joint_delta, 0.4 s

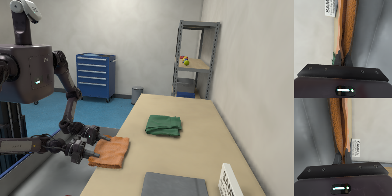R joints -4 27 -65 98 58 -10 -69, 453 -80 813, 97 8 -22, 22 1 98, 8. L joints 7 32 -79 97 66 -16 -62, 454 90 813, 97 -8 -22, -22 0 -98, 9. Torso joints 747. Base. Camera 798 -932 1417, -12 95 -29, 99 14 6

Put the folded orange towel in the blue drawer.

R494514507564497436468497 L509528496572496436471497 B500500500
